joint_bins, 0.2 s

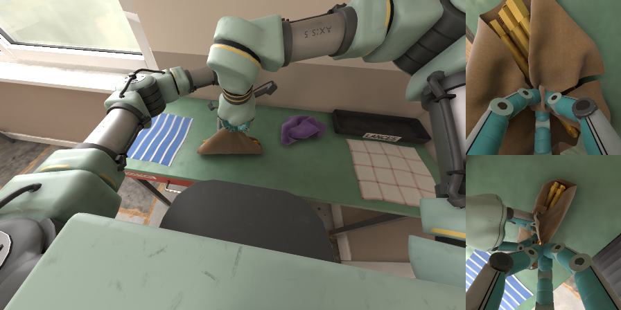R joints 110 6 -94 113 -121 101 69, 420 58 911, 30 3 -95, -95 -11 -31, 0, tips 0 -7 147, 7 3 149, -2 4 148. L joints 82 18 -86 69 -118 136 11, 461 89 793, -58 -7 -81, 81 9 -58, 0, tips 0 6 147, 7 -6 148, -7 -5 147. Torso joints 223. Base. Head 10 56. Camera 97 13 1247, 55 10 -83, 17 -99 0

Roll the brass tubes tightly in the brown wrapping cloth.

128 128 128 128 128 128 128 94 128 128 128 128 128 128 128 128 128 126 129 129 131 129 128 129 80 128 128 128 128 128 128 128 128 128 128 128 128 128 128 128
